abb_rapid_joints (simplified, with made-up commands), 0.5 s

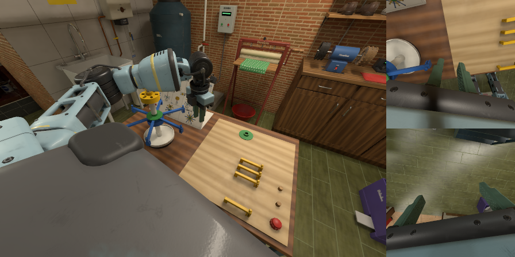R joints 114 74 -72 112 -76 114 -79, 367 -403 1197, 1 1 -100, 86 51 1, 110. L joints 98 56 -79 99 -92 97 28, 480 323 1053, 0 -1 -100, -26 -97 1, 28. Torso joints 495. Base. Head 39 44. Camera 108 52 1424, 56 46 -69, 63 -78 0
T_ROB_R: MoveAbsJ [113.6,74.1,-71.7,111.7,-75.8,114.4,-79.2], v10, fine, tool0;
T_ROB_R: g_MoveTo 110.0;
T_ROB_L: MoveAbsJ [97.8,55.7,-78.9,98.9,-91.7,96.7,27.9], v10, fine, tool0;
T_ROB_L: g_MoveTo 27.8;
Set_torso [495.0];
Set_base [0.0,0.0,0.0];
Set_head [39.1,43.6];

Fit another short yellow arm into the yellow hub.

T_ROB_R: MoveAbsJ [113.7,74.1,-71.6,111.7,-75.8,114.4,-79.2], v10, fine, tool0;
T_ROB_L: MoveAbsJ [94.2,42.7,-83.8,99.8,-96.2,90.8,14.7], v300, fine, tool0;
Set_head [39.0,43.5];
